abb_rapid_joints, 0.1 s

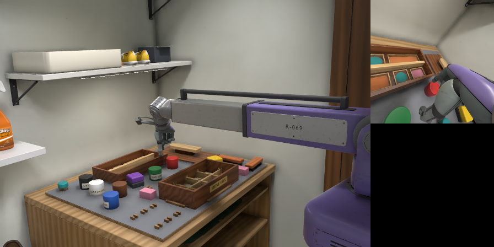R joints -4 88 285 -30 -65 55, 905 -7 112, 0 0 -100, 72 -69 0, 40, tips 15 7 122, 16 88 122, 6 36 87, -9 31 78, -18 32 70. Torso joints 694. Base. Camera -205 810 535, 74 -63 -22, -66 -75 -3
MoveAbsJ [-4.3,88.4,284.7,-29.6,-64.7,55.3], vmax, fine, tool0;
g_MoveTo 40.3;
Set_thumb [15.4,7.0,122.1];
Set_index [15.5,88.3,122.4];
Set_middle [6.3,36.4,87.3];
Set_ring [-8.8,31.2,77.9];
Set_little [-18.2,32.5,69.9];
Set_torso [693.8];
Set_base [0.0,0.0,0.0];

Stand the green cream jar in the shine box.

MoveAbsJ [-5.3,88.5,285.3,-31.1,-66.8,59.0], vmax, fine, tool0;
g_MoveTo 40.1;
Set_thumb [15.3,6.5,122.1];
Set_index [15.4,88.2,122.7];
Set_middle [6.1,36.3,86.9];
Set_ring [-9.0,30.8,77.5];
Set_little [-18.1,32.8,70.7];
Set_base [0.2,0.2,0.0];
